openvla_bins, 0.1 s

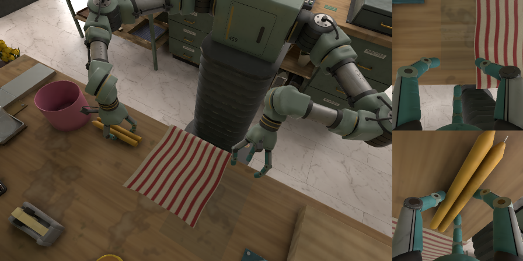R -287 -1 810, -7 55 83, 46 -72 52, 61, tips 0 -35 147, 35 20 148, -35 20 148. L 168 112 712, -31 83 47, -94 -22 -25, 76, tips 0 46 146, 40 -23 146, -40 -23 147. Base. Camera 1619, 7 -55 -83

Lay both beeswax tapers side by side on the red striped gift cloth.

128 126 125 128 128 128 82 128 128 128 127 128 128 129 128 128 128 128 128 128 128 128 137 128 128 128 128 128 128 128 128 128 128 128 128
